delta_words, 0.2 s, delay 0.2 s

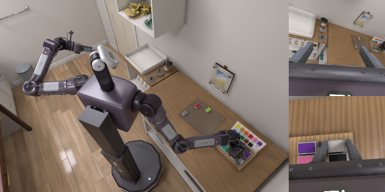R 507 1220 367, 32 82 -47, -82 0 -57, 44. L -462 718 1035, 84 48 24, 44 -36 -82, 110. Base. Camera 1260, -9 78 62, 99 11 0

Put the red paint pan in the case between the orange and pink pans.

R up 2 tipaway 0 open 15 L right 0 tipaway 0 B500500500
